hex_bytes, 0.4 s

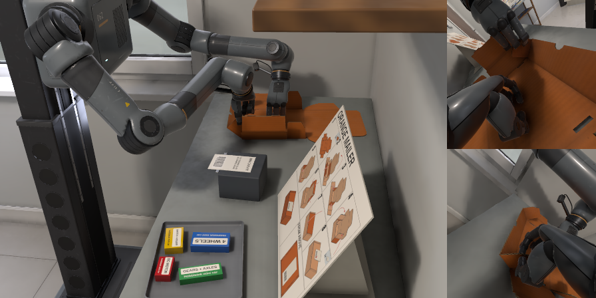R 19 725 1405, 0 100 -5, 19 5 98, 0, tips 18 37 107, 24 52 106, 6 47 64, -14 43 56. L 133 778 1514, 2 100 5, 19 -5 98, 6, tips 17 -30 106, 25 -62 106, 6 -44 74, -13 -40 65. Base. Camera 778, -3 50 86, 100 5 0

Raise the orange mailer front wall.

82A7F77E88247F6802FFF8008008007FD8048148008008008008008007FC7FC7FE800800800E6B800800800800800800800800800800800800800800800
